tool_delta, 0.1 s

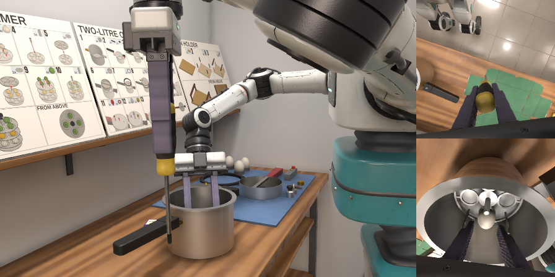R -21 335 821, 5 87 -49, 100 0 10, 51. L -62 84 491, 0 100 0, 0 0 -100, 29. Base. Camera 412, 0 16 99, 100 3 0

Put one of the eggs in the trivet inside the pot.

R483500469500500500500 L500500499500500500471 B500500500
